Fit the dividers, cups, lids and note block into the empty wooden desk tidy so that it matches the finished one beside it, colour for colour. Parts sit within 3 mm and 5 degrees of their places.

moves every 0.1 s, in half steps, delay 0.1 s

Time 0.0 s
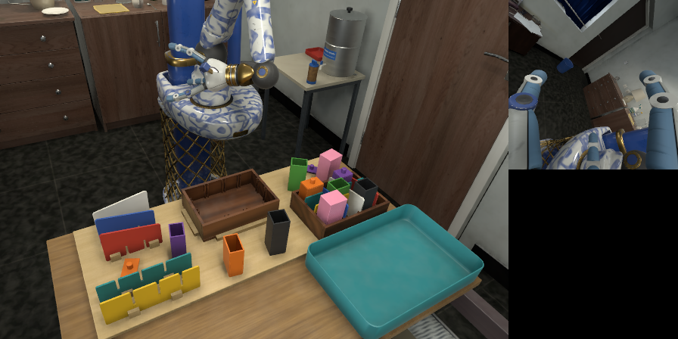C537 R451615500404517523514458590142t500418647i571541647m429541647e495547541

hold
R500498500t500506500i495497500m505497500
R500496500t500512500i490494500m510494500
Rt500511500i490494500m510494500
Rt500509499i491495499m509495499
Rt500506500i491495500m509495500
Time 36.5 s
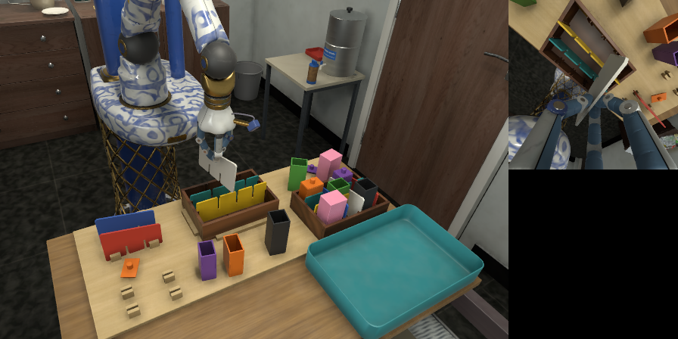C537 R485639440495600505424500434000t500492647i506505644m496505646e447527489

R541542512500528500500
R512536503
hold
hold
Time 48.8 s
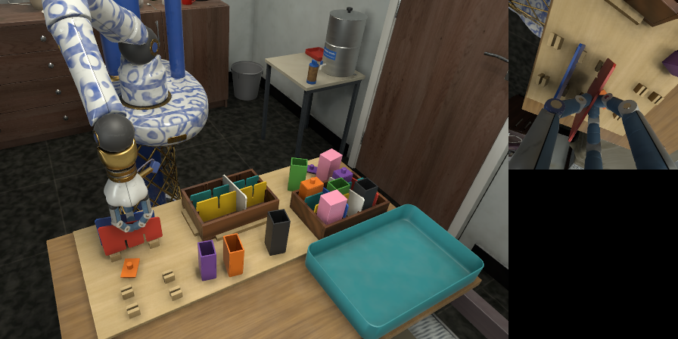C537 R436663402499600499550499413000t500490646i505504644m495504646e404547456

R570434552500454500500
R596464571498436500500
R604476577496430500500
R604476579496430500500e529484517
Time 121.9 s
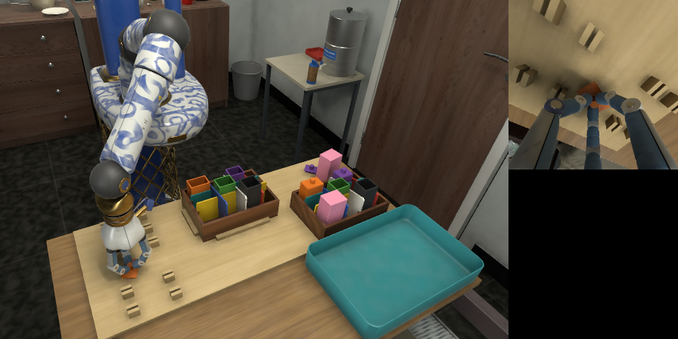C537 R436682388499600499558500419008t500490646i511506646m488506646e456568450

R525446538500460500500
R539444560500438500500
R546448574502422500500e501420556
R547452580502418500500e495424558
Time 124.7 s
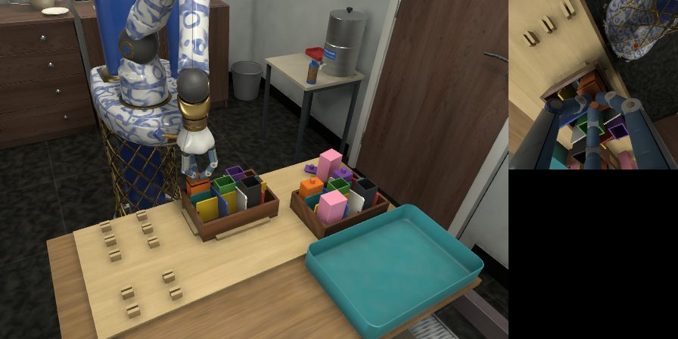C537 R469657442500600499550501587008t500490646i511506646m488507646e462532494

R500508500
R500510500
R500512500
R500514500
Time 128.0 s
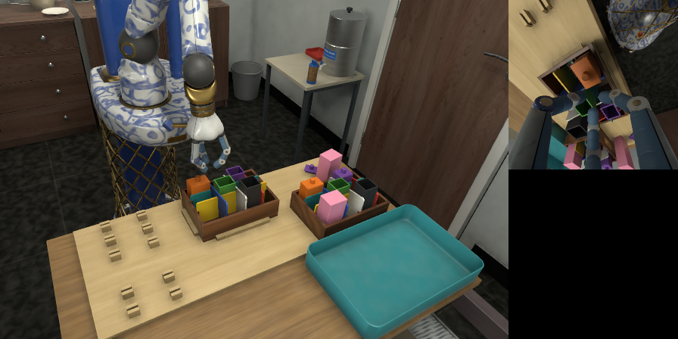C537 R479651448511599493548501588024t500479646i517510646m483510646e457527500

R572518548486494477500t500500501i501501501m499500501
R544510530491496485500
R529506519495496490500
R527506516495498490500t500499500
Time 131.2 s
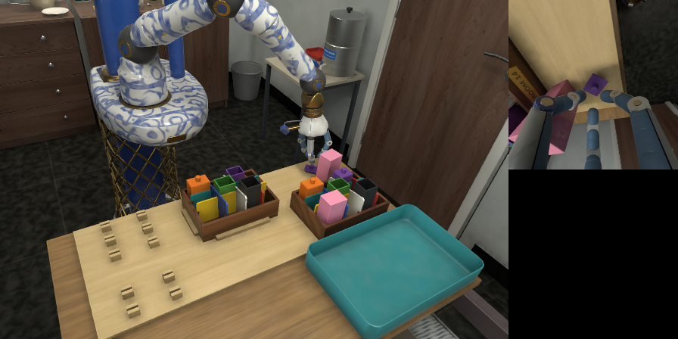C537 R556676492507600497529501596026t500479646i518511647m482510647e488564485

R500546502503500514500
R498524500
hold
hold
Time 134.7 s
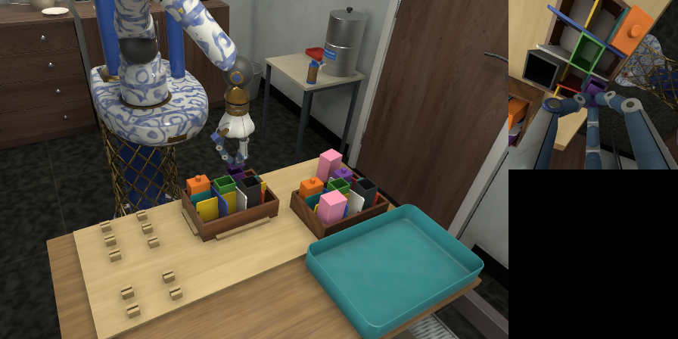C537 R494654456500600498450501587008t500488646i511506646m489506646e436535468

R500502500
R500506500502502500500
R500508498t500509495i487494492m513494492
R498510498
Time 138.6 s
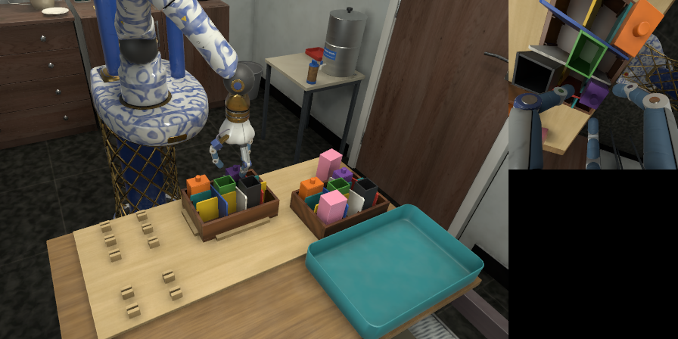C537 R494656456500600499452501588077t500458646i541524646m458524646e437536467

R551450518490532475500i495497501m505497501
R572470526489544463500m505497501
R580492529492550457500
R568500524495542463500
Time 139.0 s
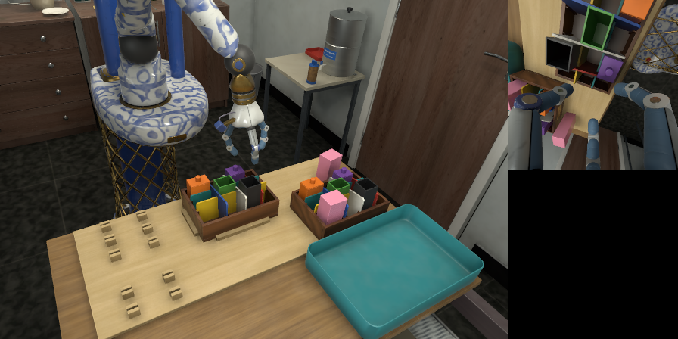C537 R508649460522597489480516597069t500458647i537521647m463521647e440529479

R551500518498530472500
R541502516498524476500
R537504513498524476500
R543502518500524476500
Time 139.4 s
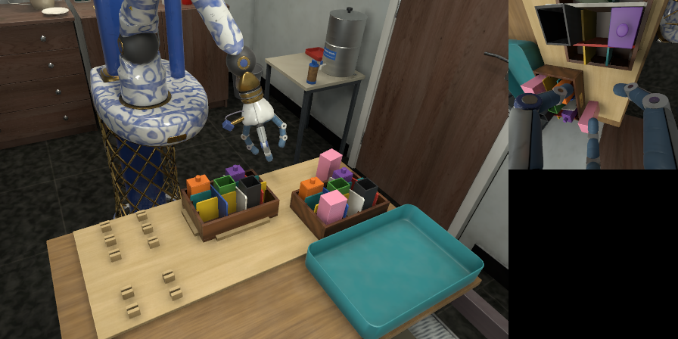C537 R518649463536592482501519598069t500458647i537521647m463521647e447527486

R549500518506526476500
R553498519508528477500
R555498515508530475500
R576496521516538475500
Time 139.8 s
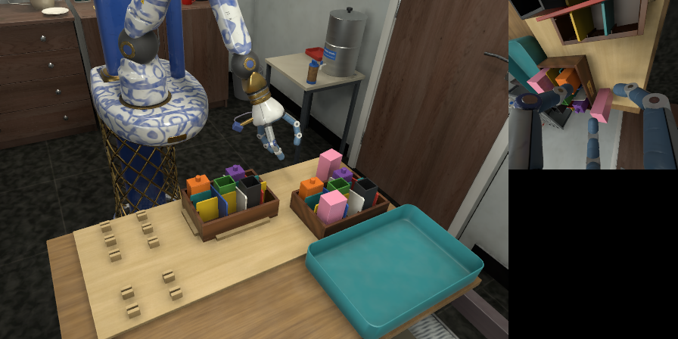C537 R529649467548585479522512597069t500458647i537521647m463521647e459528502

R598498529530548477500
R610502534540552479500
R609502536542550480500
R592500532536542483500
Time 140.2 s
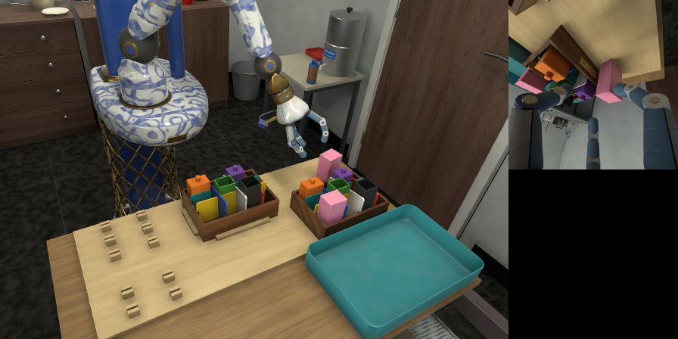C537 R549649473554581480553485584069t500458647i537521647m463521647e469533506

R566500524527530488500
R537500513517516493500
R514500505506506497500
hold
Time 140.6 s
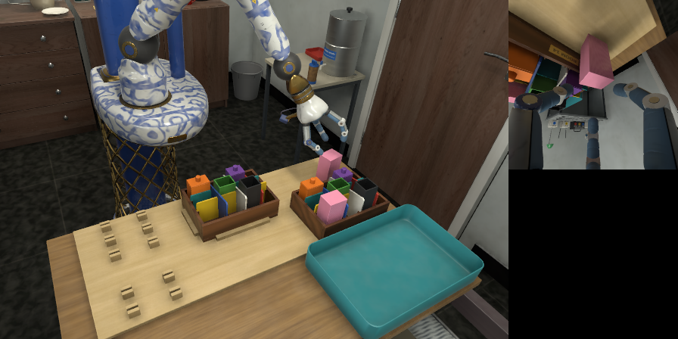C537 R562649477557580483566468568069t500458647i537521647m463521647e474538504

hold
hold
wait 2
R498498498
hold
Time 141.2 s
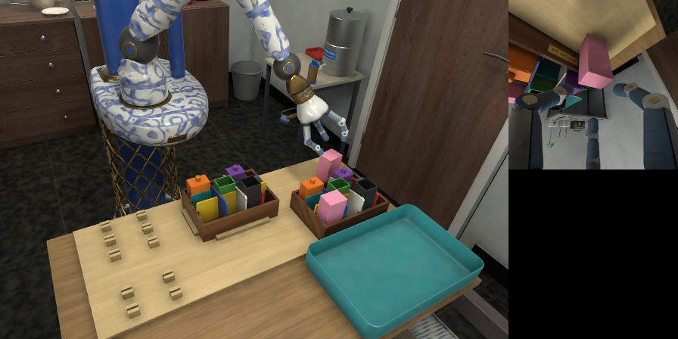C537 R562649477557580483566468568069t500458647i537521647m463521647e474538504

hold
hold
R504502500505500514500
R508502499509500531500
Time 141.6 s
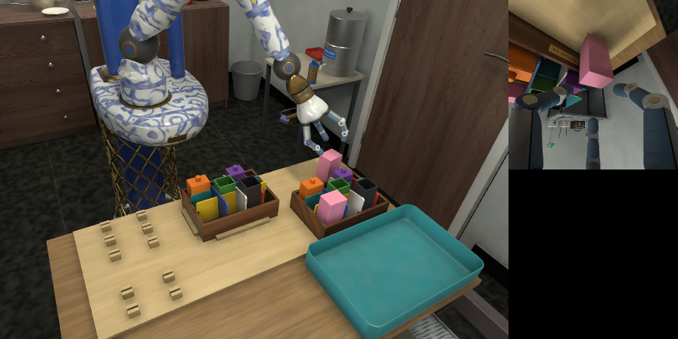C537 R561648477557580483566468568069t500458647i537521647m463521647e474537504

R514502495512500547500e517536437
R518510498517500558500e545564448
R518530500519500564500
R514550497517500560500
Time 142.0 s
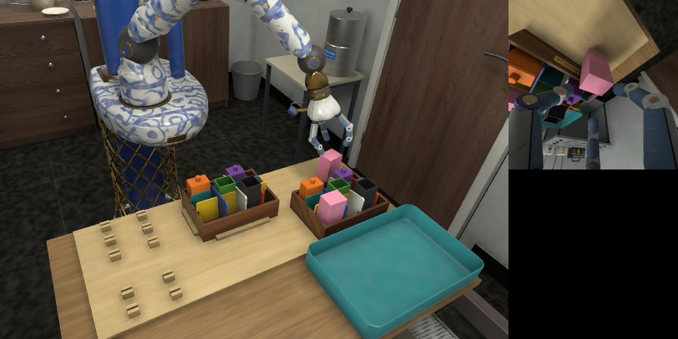C537 R563650477530595490574484566069t500458647i537521647m463521647e478545492

R508556499511500539500
R502550500505500516500
R498528498
R498510498500500500500
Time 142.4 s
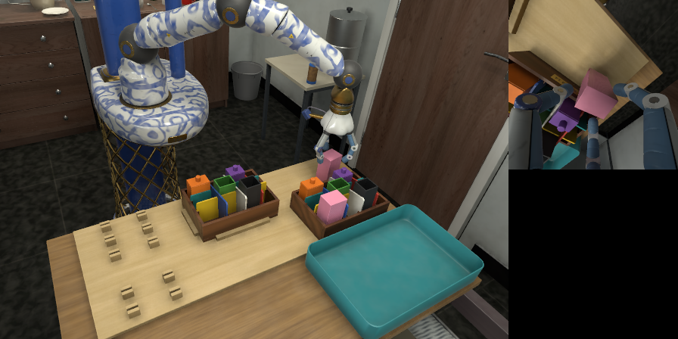C537 R564662476500600499576501565069t500458647i537521647m463521647e491565489

hold
R500498500
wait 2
R502498500
R502498502
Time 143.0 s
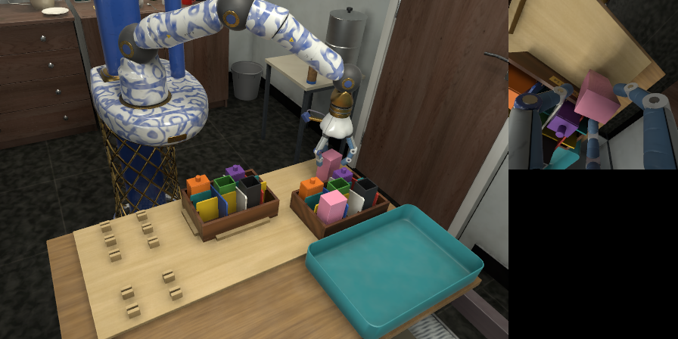C537 R564662476501600499576500565069t500458647i537521647m463521647e491565489

hold
hold
hold
Rt500506500i495497500m505497500
Rt500512500i490494500m510494500
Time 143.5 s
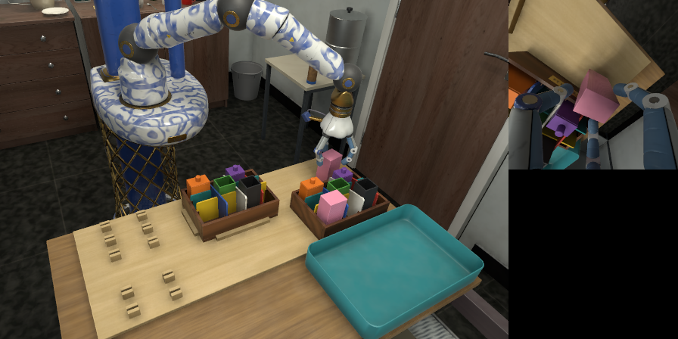C537 R564662476501600499576500565067t500459647i536521647m464521647e491565489

Rt500512500i489494500m511494500
Rt500507498i491495498m509495498
Rt500502500i499500500m502499500
Rt500505499i493496498m507496498
Rt500511497i486492495m514493495
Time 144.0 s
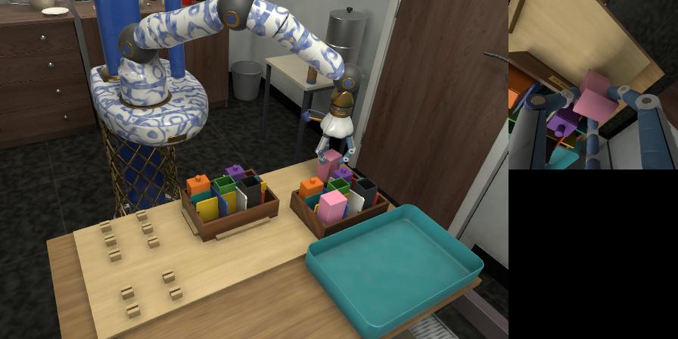C537 R564662476501600499576500565047t500470646i528516647m472515647e491565489

Rt500517493i477487490m522488490
R498484498i478488490m522488490
R496458496t500512496i481491493m518490493
R479432486500502500500t500509497i483494494m516492494
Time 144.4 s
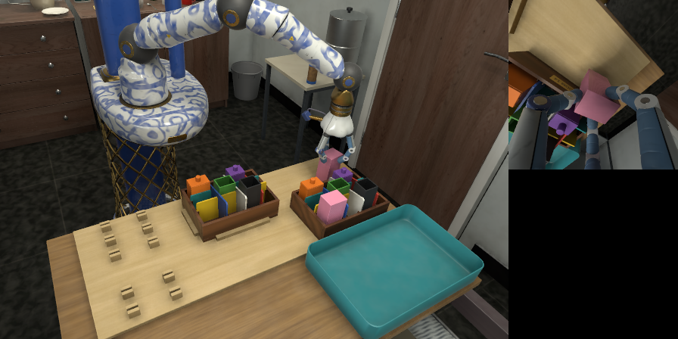C537 R564659476501600498576500565042t500474645i527514646m473514646e490563489

R452414470t500508498i484495495m515494495
R426412451500504500500t500507498i486495495m514495495
R407426440500506502500t500506498i488496496m513496496
R395444433500506502500t500504499i489497497m511497497
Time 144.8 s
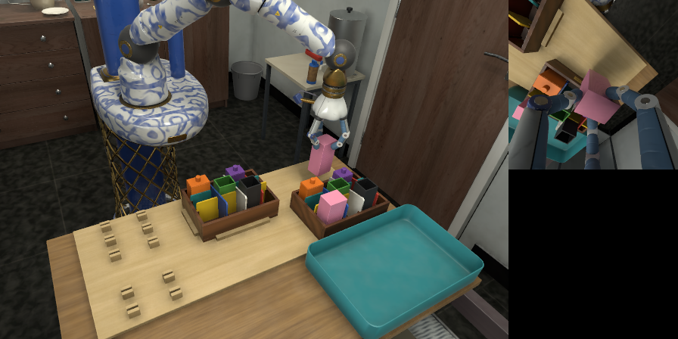C537 R553644469501600498578500563042t500474646i527514646m473514646e481552487

R392452428502506502500t500503499i491498497m510498497
R390456428502508502500t500502499m509498497
R392456428500508502500t500502499i492499498m508499498
R392458428500506502500t500501499
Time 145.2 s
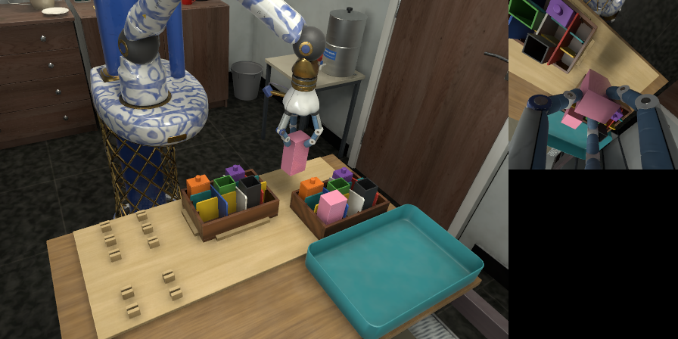C537 R530634455501600499581500559043t500473646i527515646m473515646e464538484

R392456428500506502500t500502499i490498497m510497497
R392458428500506502500t500504499i489498497m511497497
R392458428500508502500t500505499i487497496m513496496
R392460428500508500500t500506498i486496495m514495495
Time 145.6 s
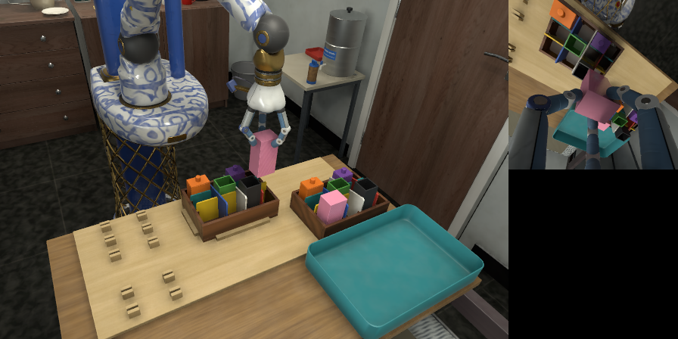C537 R505624438500600498584501554043t500474646i527515646m473515647e446528484

R390468426500506500500t500504499i488497496m513496496
R398496431500506502500t500503499i489497497m512497497
R413540442502506502500t500502499i490498497m511498497
R439568459t500501499i491498497m510498497
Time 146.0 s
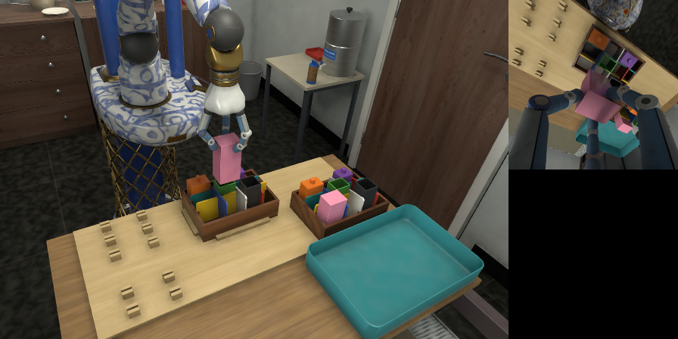C537 R485622426500600499586501551043t500474646i527515646m473515647e438526484

R468572479i491499498m510499497
R490552495t500501500i490498497m510498497
R500524502498502500500t500504499i487496496m515496495
Rt500505498i485495495m516495494
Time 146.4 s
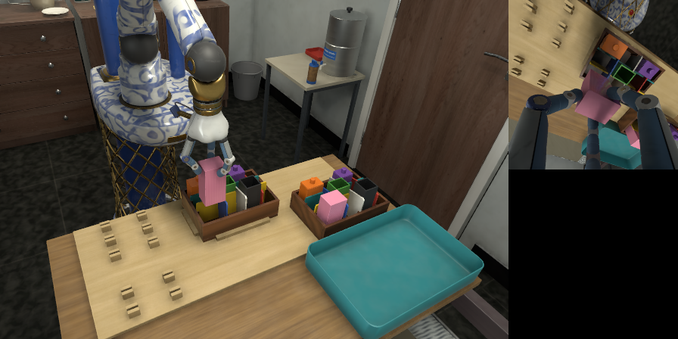C537 R479635422500600499587501550043t500474646i527516646m473515647e438529477

Rt500505499i485496495m515496495
Rt500503499i487497496m513497496
R498500500500498500500
R494502499500496500500t500502499i488498496m512498496
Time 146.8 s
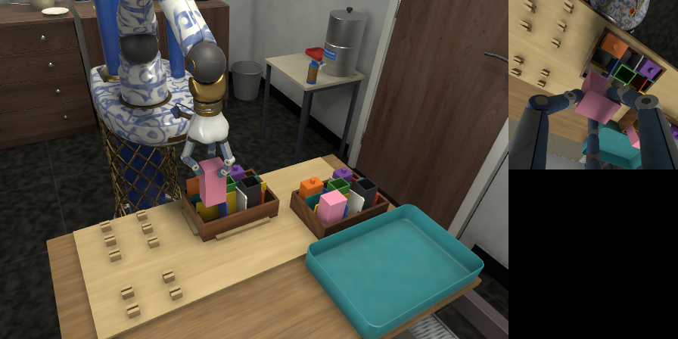C537 R479635422500600499587501550043t500474646i527516646m473515646e438529478

R492506499500496498500t500501500i489498497m511498497
R496508502
R500510502
R500510500
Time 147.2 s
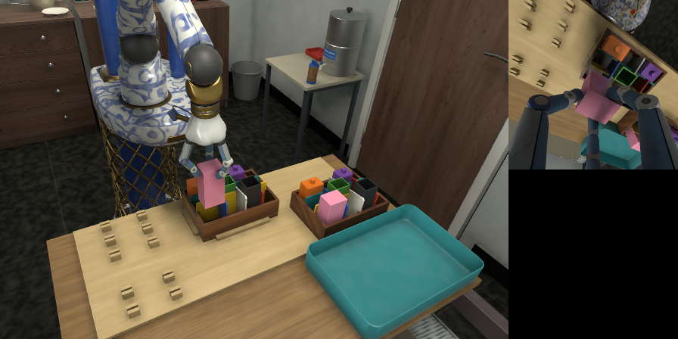C537 R478637422501600499586500551043t500474646i527516646m473515646e438529477

R500508500t500501499i490498497m511498497
R500508500m510499497
R500508500t500500499i491499498m509499498
R500510500t500502499i488497496m512497496
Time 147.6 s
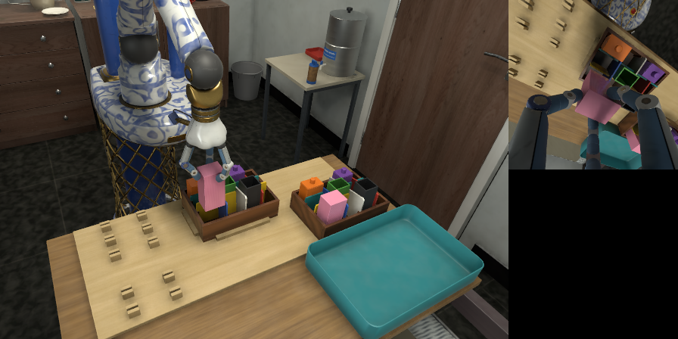C537 R478639422501600499586500551044t500473645i527516646m473515646e438530476

R500510500500500498500t500504499i485496495m516495495
R500510500t500507498i482494493m518494493
R500510500m519494493
R500510502i483495494m517495494
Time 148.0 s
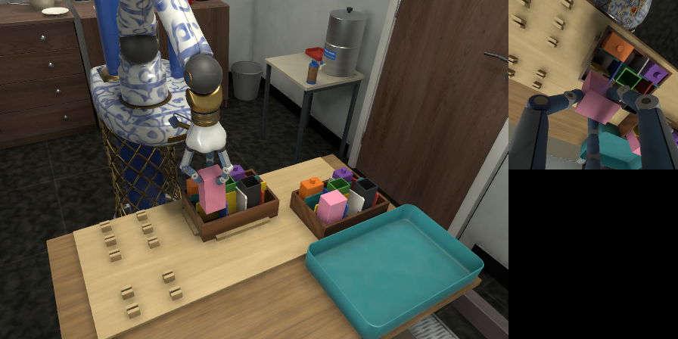C537 R478642422502600499586499551042t500475645i527515646m473515646e438531475

R500508502t500504499i485496495m516496495
R500508502502500500500t500503499m515497495
R500510502t500502500i486497496m514497496
R500510500t500501500i487497496
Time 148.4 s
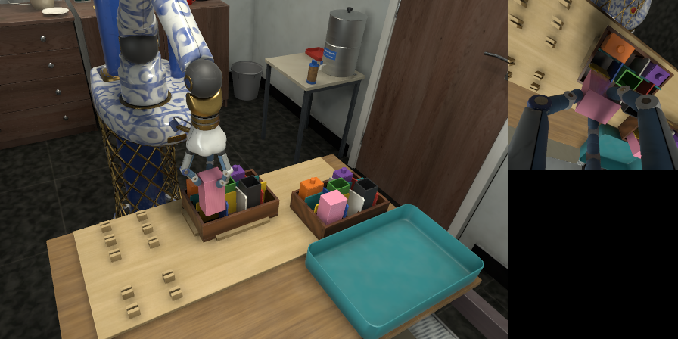C537 R478644422501600500586499551043t500474645i527516646m473515646e439532473

R500510502i487498496m513498496
R500510502502500498500t500501500i488498497m512498496
R500510502i489498497m511498497
R500508500t499500500i490498497
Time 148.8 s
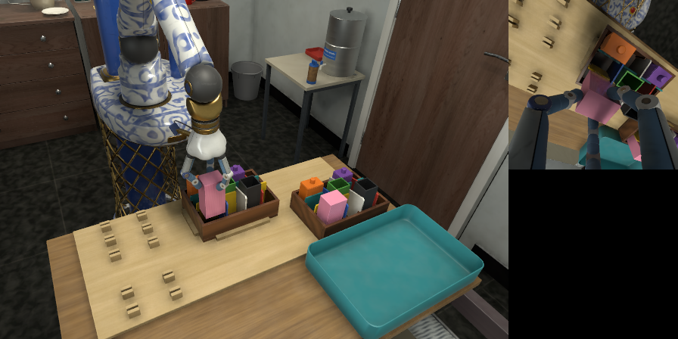C537 R478647422502600501586498551043t500474646i527516646m473515647e439533472

R500508500m510499497
R500510500t500499500i491498497m509499497
R500510500i491499498
R500510500i491498498
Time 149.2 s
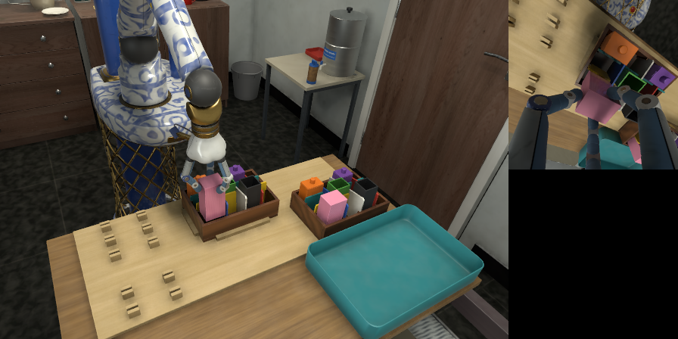C537 R479649422502600501586498551044t500473646i527516646m473515646e439533471

R500508502498500500500t500505498i490495497m510495497
R500510502498500502500t500506498i489494496m511494496
R500508500t500506498i488494496
R500510500
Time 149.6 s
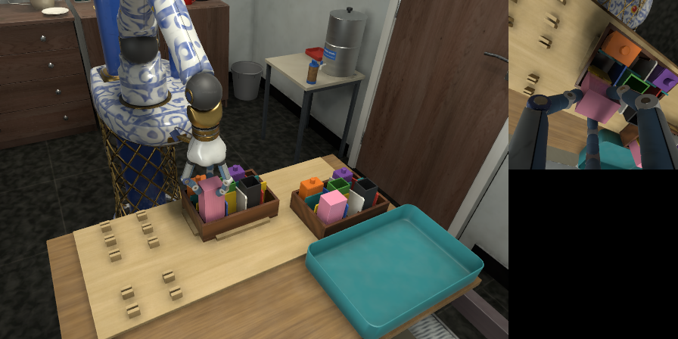C537 R478651423501600500586499552043t500474645i527515646m473514646e440534471

R500508500498500500500i489495496
R500508500i489496497m511496497
R500510500t500504499
R500510500
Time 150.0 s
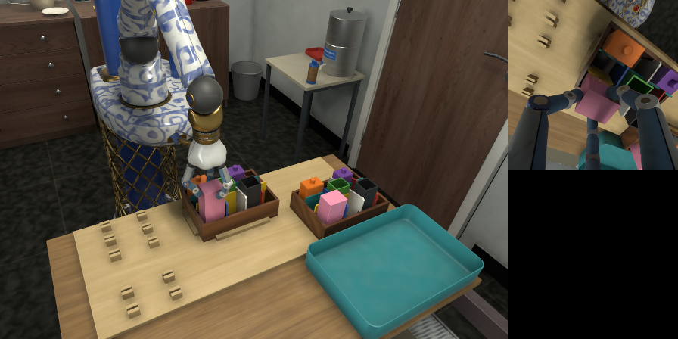C537 R479653422501600499586500551043t500474645i527514646m473514646e441535470

R500510502
R498510502i490497497m510497497
R498510500t500503499i491497497m509498497
R500508498i492498498
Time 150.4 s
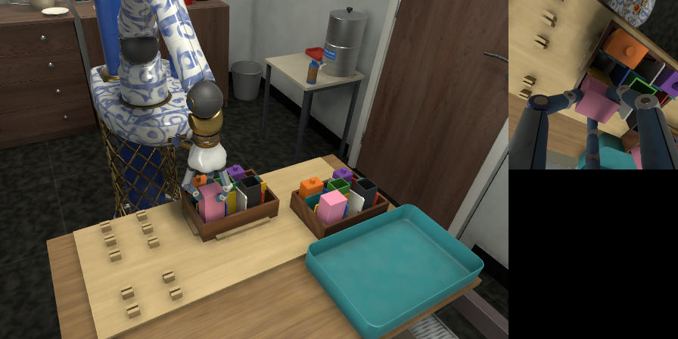C537 R478656423501600499586500552043t500474646i527515647m473514646e442536469

R500508500t500502499m508499498
R500510500
R500510500m508498498
R500510500t500503499i491498497m509497497
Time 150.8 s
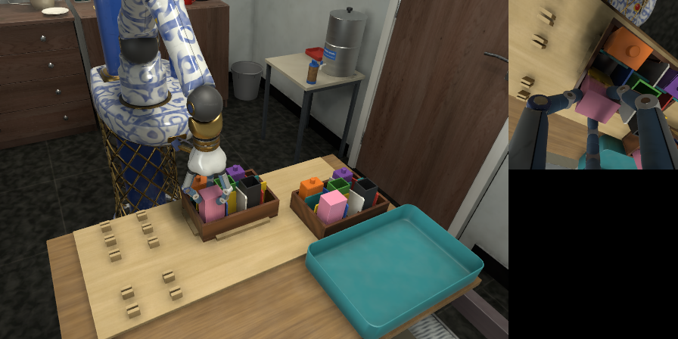C537 R479658422501600499586500552043t500473646i528515647m473515646e442537468

R500510502t500504499i490497497m510497497
R500508500i489497497
R500506500m511497497
Ri490497497m510497497
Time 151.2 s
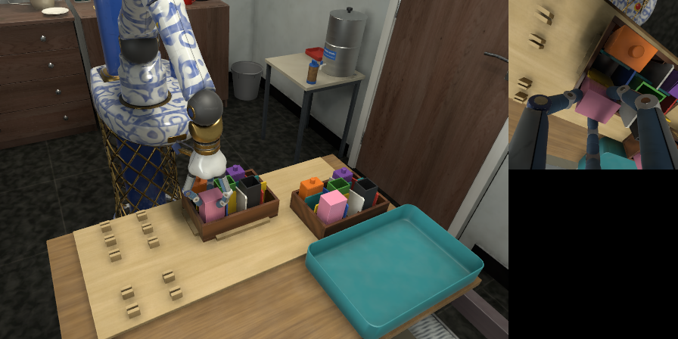C537 R479660422501600499586500552043t500474646i527515647m473515646e443538467

Rt500502499i491497497
Ri491498497m509498497
hold
Rt500501500i496499499m505499499
Rt500500501i500500501m500500501
Rt500499500i501500500m499500500
Rt500498500i501501500m499501500
R500500500t500497500i502501500m499501500
Rt500497500i503502500m498502500
R500484500t500490500i507504500m493505500
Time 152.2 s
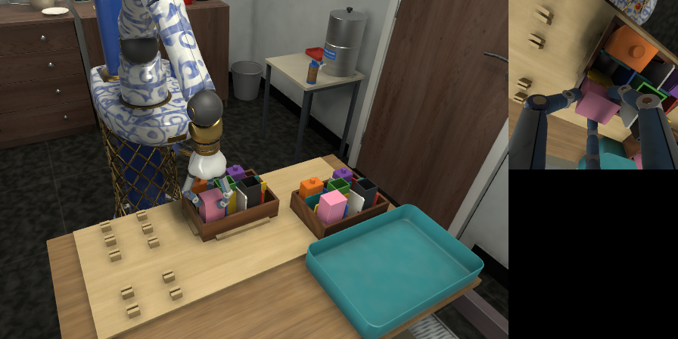C537 R479660422501600499586500552048t500471646i529516647m470516647e443538466

R500456500t500489501i506504500m492506500
R500420498492500497500m495504500
R500388496483500490500m499501500
R503382492468500481500t500498500
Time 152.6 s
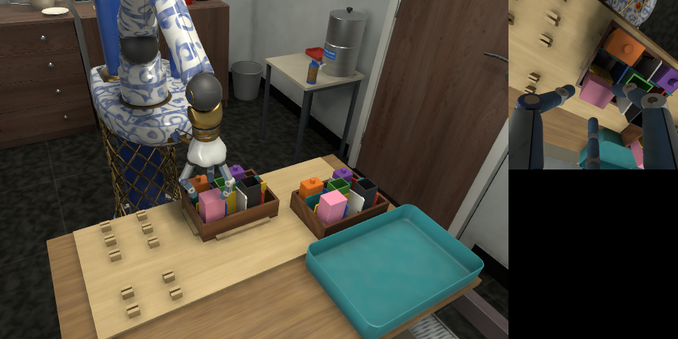C537 R479645422504600493586500551066t500460647i535520647m464521647e438530476

R505398488448500469500
R507430487443500465500
R505460490450500470500
R505484492470500479500
